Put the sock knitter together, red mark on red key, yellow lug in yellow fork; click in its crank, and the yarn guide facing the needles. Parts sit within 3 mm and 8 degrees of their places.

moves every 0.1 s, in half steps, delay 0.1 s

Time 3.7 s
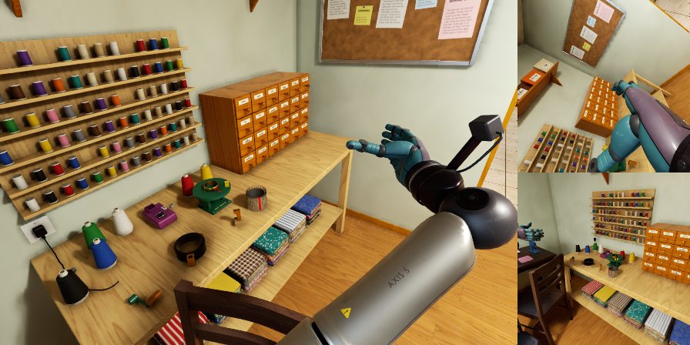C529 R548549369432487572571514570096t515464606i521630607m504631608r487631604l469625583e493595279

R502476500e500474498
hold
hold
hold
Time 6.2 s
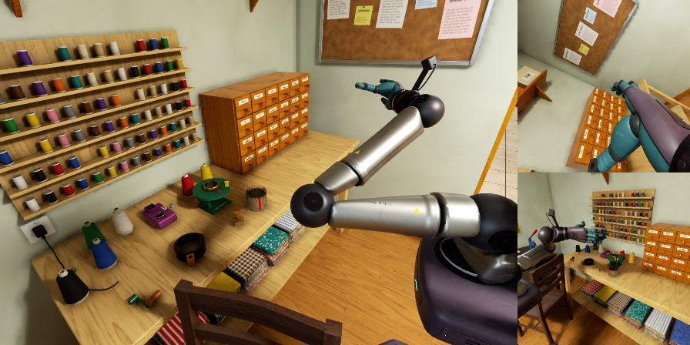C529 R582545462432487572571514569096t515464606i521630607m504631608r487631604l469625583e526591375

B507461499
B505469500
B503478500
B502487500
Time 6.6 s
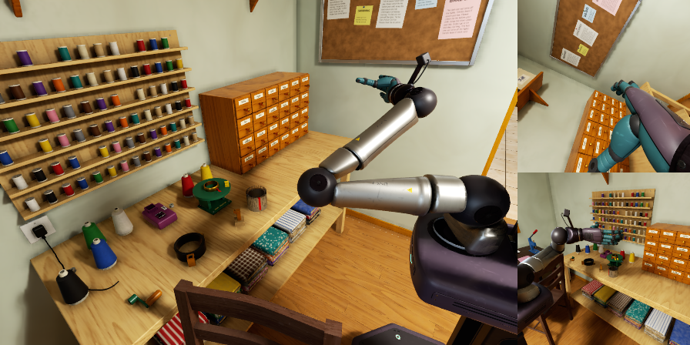C529 R587545478432487572571514569096t515464606i521630607m504631608r487631604l469625583e531591388

B502495500
B509498500
B521496500
B535493500
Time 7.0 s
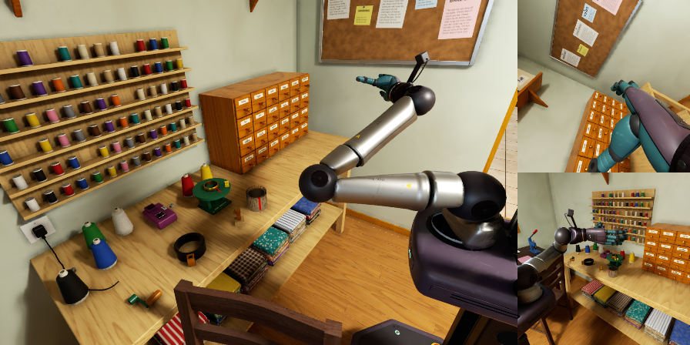C529 R586545480432486572571514569096t515464606i521630607m504631608r487631604l469625583e529591391

B546490500
B555488500
B561486500
B564485501
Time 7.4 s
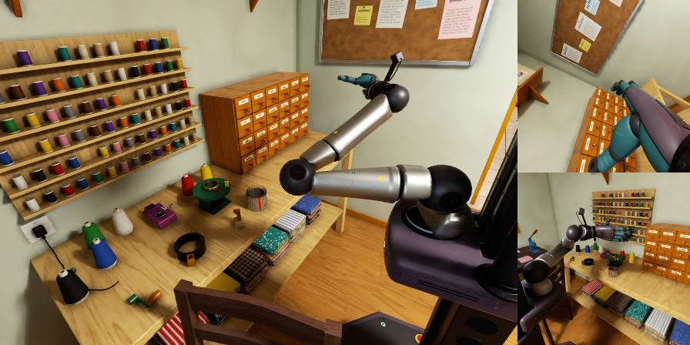C529 R571545493432487572571514569096t515464606i521630607m504631608r487631604l469625583e512591406

B565485501
B564486500
B560487500
B553489500
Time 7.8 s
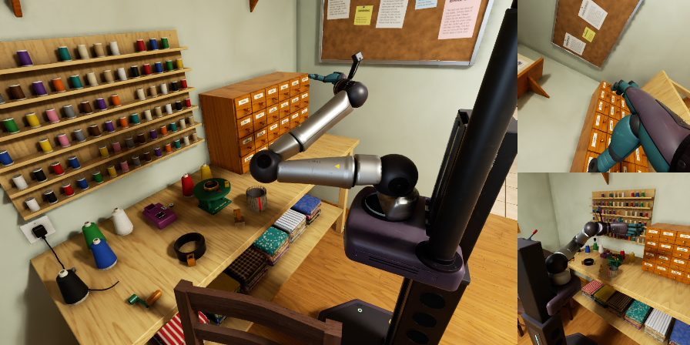C529 R547545514432487572571514569096t515464606i521630607m504631608r487631604l469625583e491591424

B543491500
B532493500
B520496500
hold
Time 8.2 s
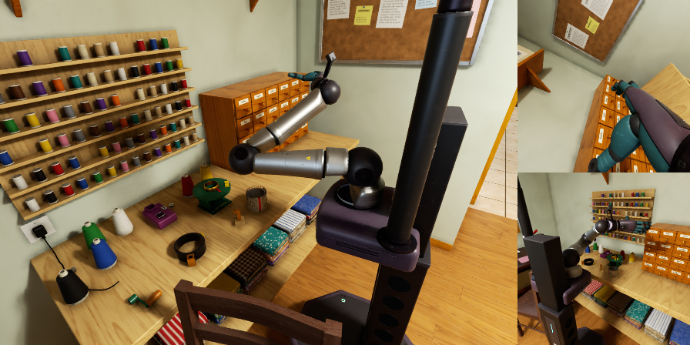C529 R536545523432487572571514569096t515464606i521630607m504631608r487631604l469625583e480591434

hold
hold
hold
hold
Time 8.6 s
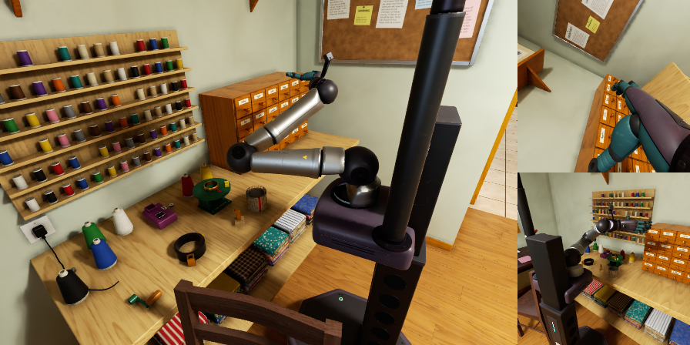C529 R537545522432486572571514569096t515464606i521630607m504631608r487631604l469625583e480591433

hold
hold
hold
R515508505496502507500t500504504i500493506m500492506r500493506l502494507
R528518514492504517500t500512510i500488510m500487510r500488510l503490511
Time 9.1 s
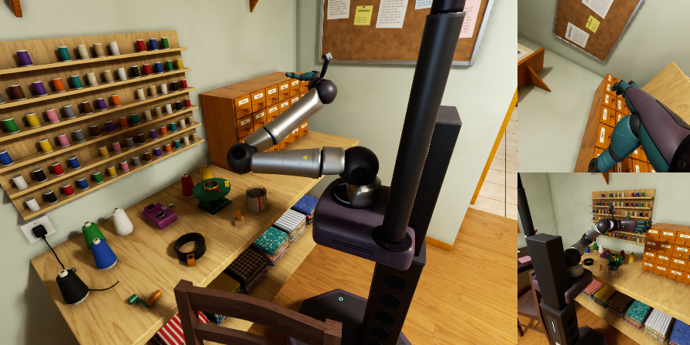C529 R536545523432486572571514569096t515464607i521628608m504629609r487629606l470624584e480591433

R544532522488508528500i500488509m500488509r500488510
R556542526484512535500t500509507i500489508m500490508r500490508l501491508
R563548528483514541500t500506503i500495503m500495503r500495504l500495504
R569554529482516545500t500504502i500497502m500497502r500496502l500497503
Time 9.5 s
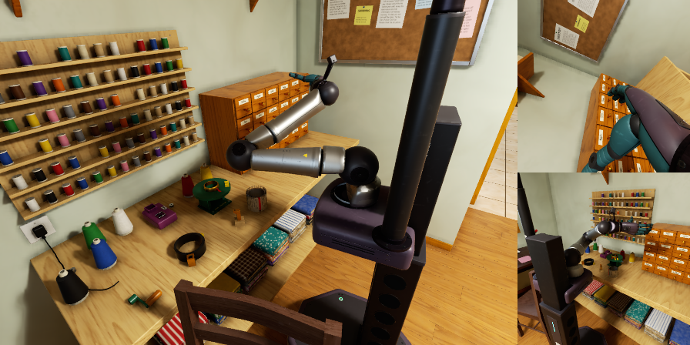C529 R542550526437482576570528565096t515476617i521616618m504616620r487617616l472613596e480587435

R570556527482516547500t500503502i500498501m500498500
R570558526479516549500t501511504i500488504m500493502r500499500
R567560523480516547500t500497499i500499501m500500501
R565562520482516547500t500504501i500499500m500500501
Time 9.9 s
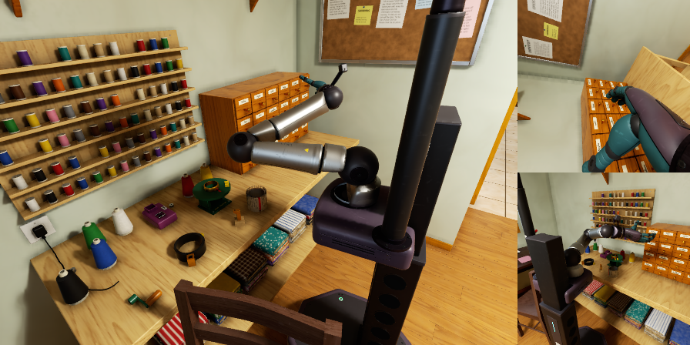C529 R554559531451475583564554554096t515484620i521607622m504611622r487614617l472612597e482580438

R564564518482518547500t500519504i500493502m500496501
R562564516482518547500t500499499i500503499m500501499
R561564513482520547500
R559566511484520548500t500487496
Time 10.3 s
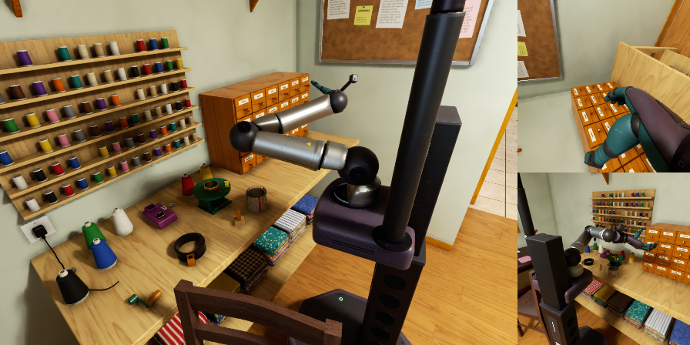C529 R563568534463473589555571544096t515489622i521608622m504611622r487614617l472612597e484573441

R556566508484520548500
R554568506484520548500
R553568503484520548500
R549568502486522546500
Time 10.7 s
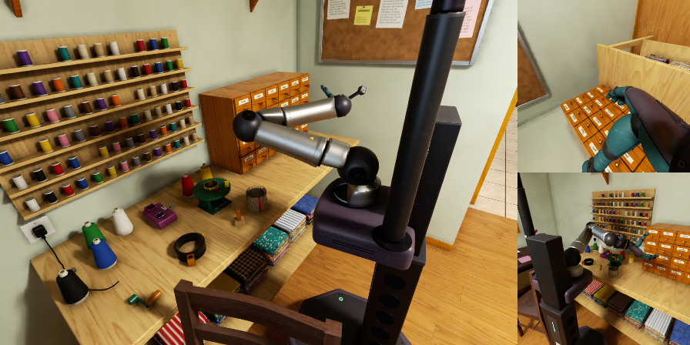C529 R573579536482474595536588531096t515480619i521613620m504613621r487614617l472612597e488566444

R547570500486522546500
R544570497486522546500
R540570494486522546500
R537570492485522548500
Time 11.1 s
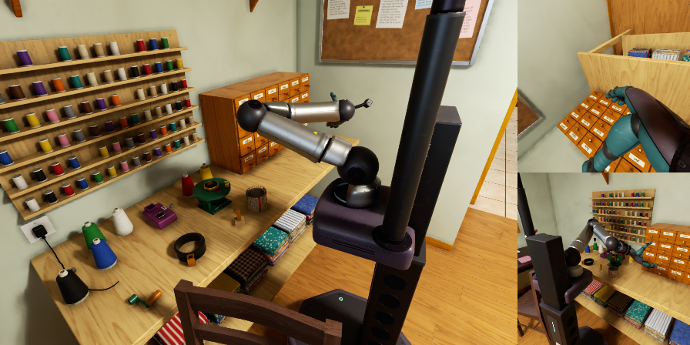C529 R580590536499479598516596521096t515480619i521613620m504613621r487614617l472612597e492560448

R535570489486524546500
R531570488486524546500
R530570486486524546500
R526570485486524546500
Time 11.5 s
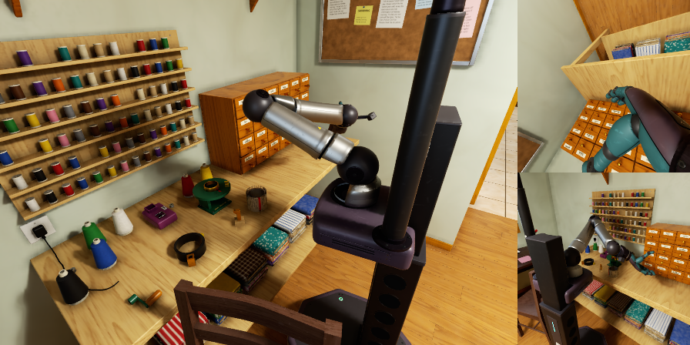C529 R585600535513486598497599514096t515480619i521613620m504613621r487614617l472612597e497553452

R522568484488524546500
R518568483488526546500
R514568481488526546500
R511568480486526546500
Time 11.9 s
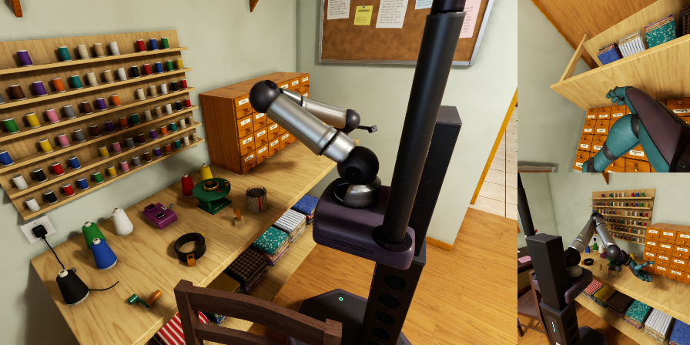C529 R589613532530500595472595509096t515480619i521613620m504613621r487614617l472612597e503548456

R509566477486526544500
R505564479486526544500
R501564478486526544500
R497562477486526544500
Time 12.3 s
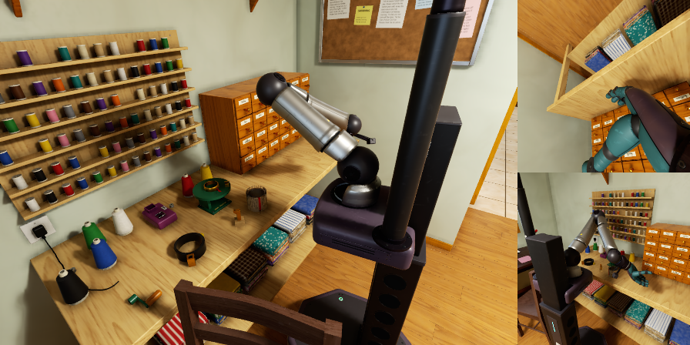C529 R590623529541515590451587508096t515480619i521613620m504613621r487614617l472612597e509544459

R493560476486526544500
R491558476486528544500
R487558475486528544500
R485556474486528544500
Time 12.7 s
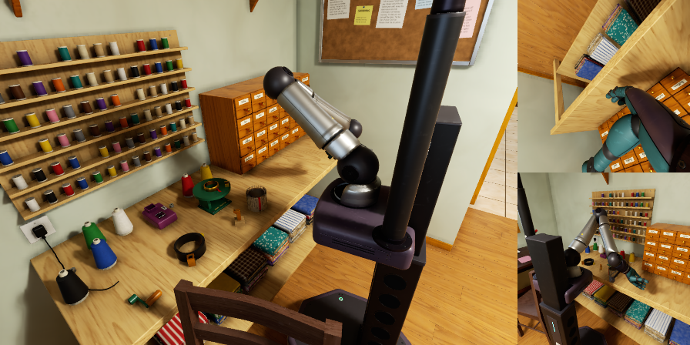C529 R589633525548531582434574511096t515480619i521613620m504613621r487614617l472612597e515540462

R481554473486528544500
R479548475487526542500e531490519
R484534480491520531500
R490520488494512519500
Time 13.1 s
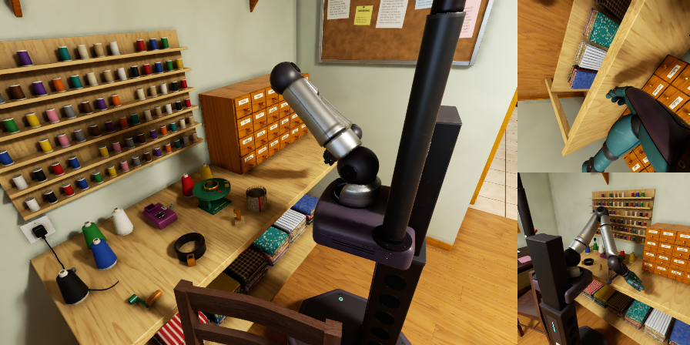C529 R586642521550547572421559517096t515480619i521613620m504613621r487614617l472612597e519539465

hold
hold
hold
hold
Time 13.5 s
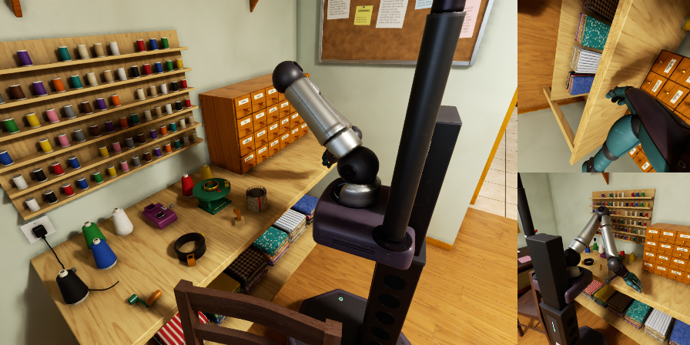C529 R586643520550550570419556518096t515480619i521613620m504613621r487614617l472612597e520538465

hold
hold
hold
R502498498
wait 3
R492512490495508513500
R483526484493516525500
R472536478488524536500
R466540476487526540500
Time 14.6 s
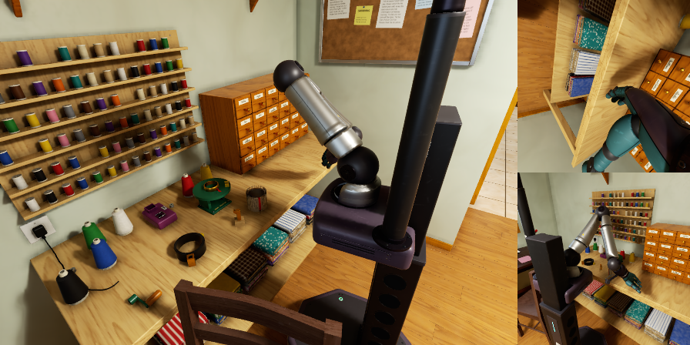C529 R584646518550557566416549521096t515480619i521613620m504613621r487614617l472612597e522538466

R462538475485528542500
R460536475484528544500
R456532474482528543500
R454528476482528543500
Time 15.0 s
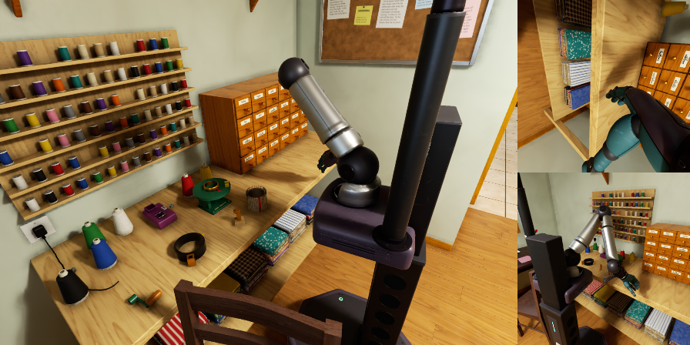C529 R578652514545570555411534530096t515480619i521613620m504613621r487614617l472612597e527536468

R452524477482528543500
R449522479482528543500
R447518478482526543500
R445516478481526541500
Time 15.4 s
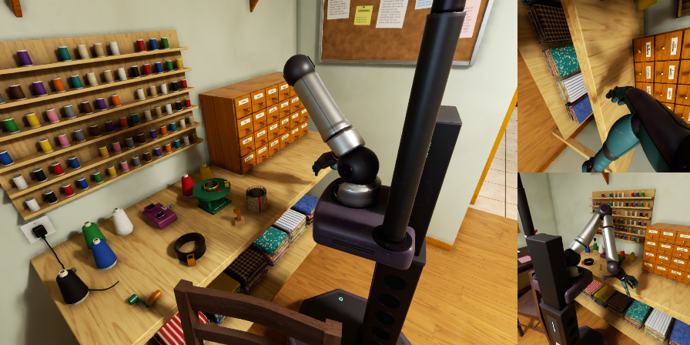C529 R570656511534584542410516541096t515480619i521613620m504613621r487614617l472612597e531534469

R443510479481526541500
R441506481480528543500
R441502481480528543500
R438500482478526542500
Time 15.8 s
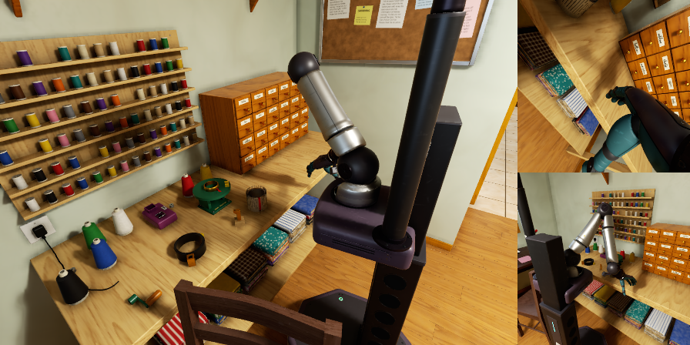C529 R561658507520594529415502553096t515480619i521613620m504613621r487614617l472612597e534532469

R438496482478526542500
R436492484478524542500e513490495
R436486484477524542500e512490492
R434484484477524542500e512488490
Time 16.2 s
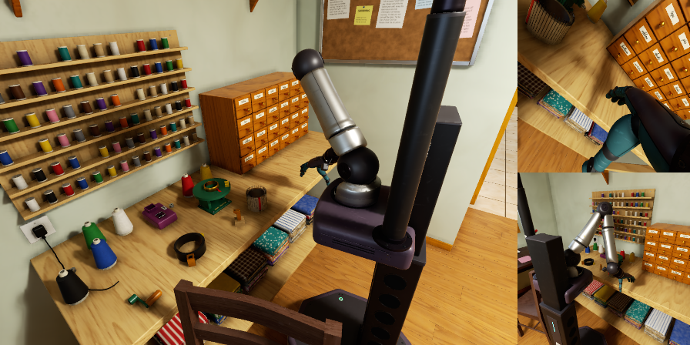C529 R550658504501599516424490564096t515480619i521613620m504613621r487614617l472612597e537531468

R434478486475524542500e515484489
R434474486475524542500
R433470487475522542500
R433466487475522542500
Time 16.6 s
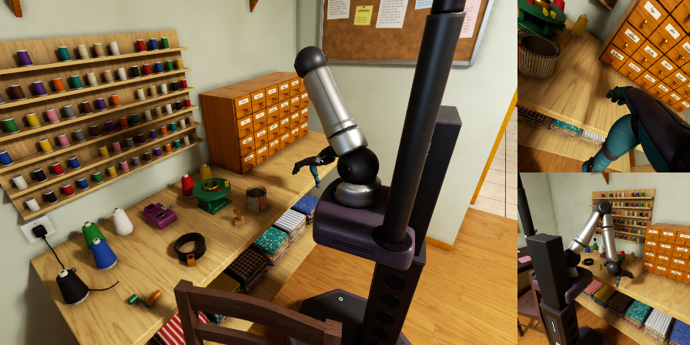C529 R538654501478598502437484576096t515480619i521613620m504613621r487614617l472612597e539528467

R433462487473522539500
R433458487473522539500
R434454486471520541500
R436450486471518541500
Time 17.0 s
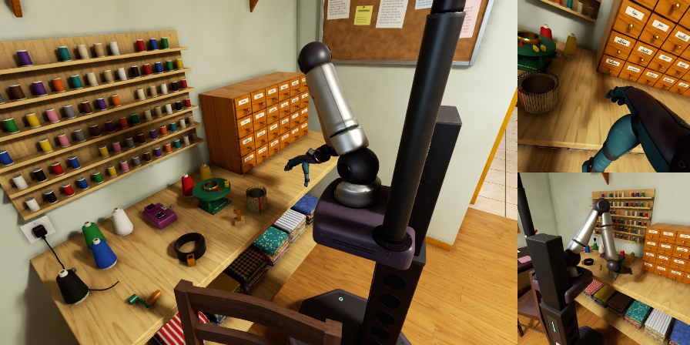C529 R528649499460592494449484584096t515480619i521613620m504613621r487614617l472612597e542525463

R437446486469518540500
R436442486469516540500
R436438486467516540500
R438440484467516538500
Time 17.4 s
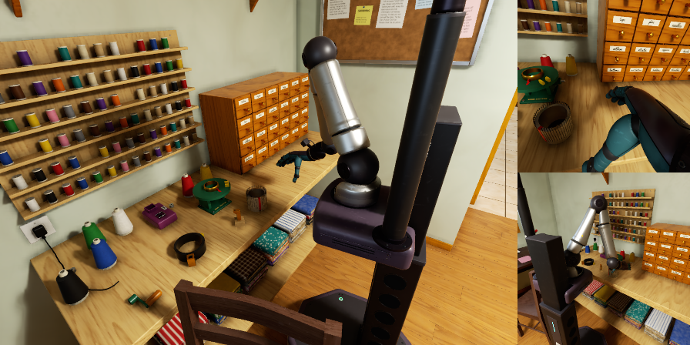C529 R517641497441579484460488591096t515480619i521613620m504613621r487614617l472612597e544522459

R442468485468514536500
R448504485470512532500
R463548490478508524500
R479578493486506515500
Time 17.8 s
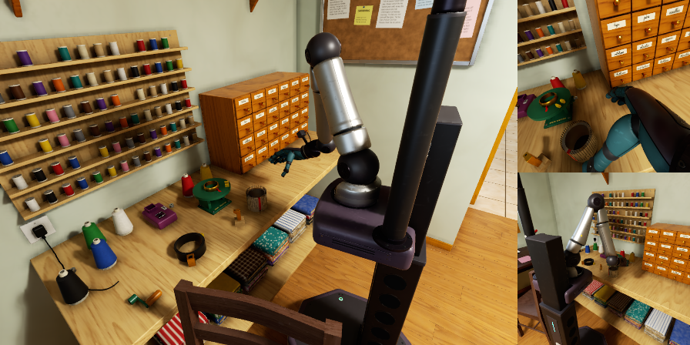C529 R507637494425562477469498595096t515480619i521613620m504613621r487614617l472612597e543524462

R493586496
R498580498
R500554498
hold
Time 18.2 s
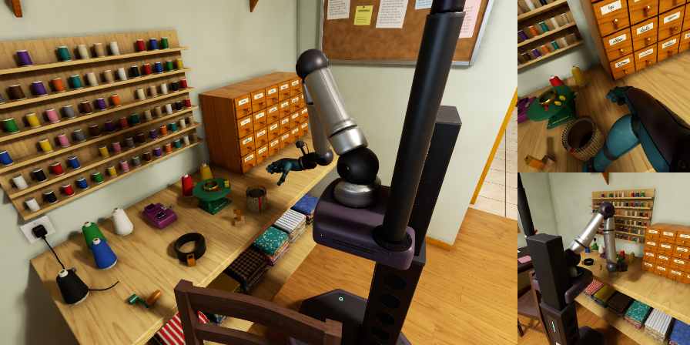C529 R505648494423559476470500595096t515480619i521613620m504613621r487614617l472612597e539536475

hold
hold
hold
hold
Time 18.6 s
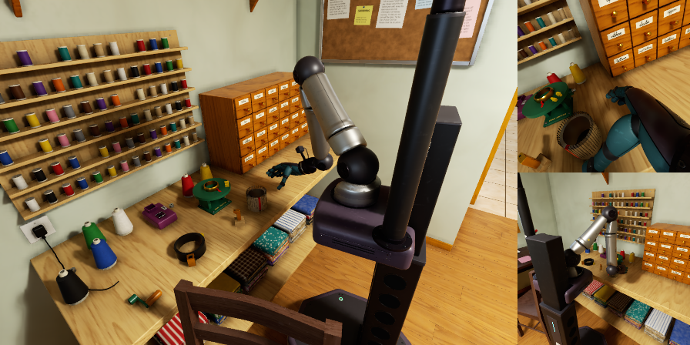C529 R505650494423559476470500595096t515480619i521613620m504613621r487614617l472612597e539537476

R485512493
R470526487
R451540481
R441548479500500498500e446544513
R435550478e443548510
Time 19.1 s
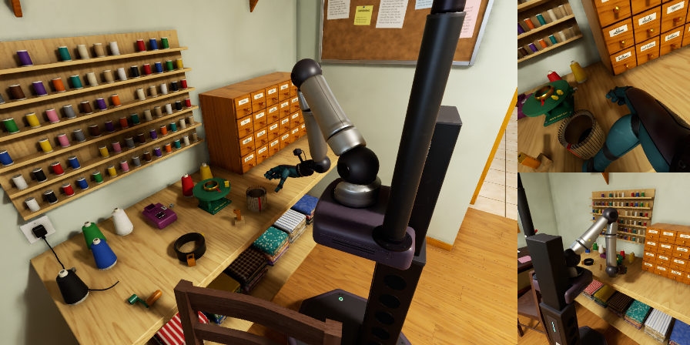C529 R499655492423559476470500595096t515480619i521613620m504613621r487614617l472612597e534542478

R435550478e443548506
R441546479e452544506
R449538481e458538503
R458530485e467530501
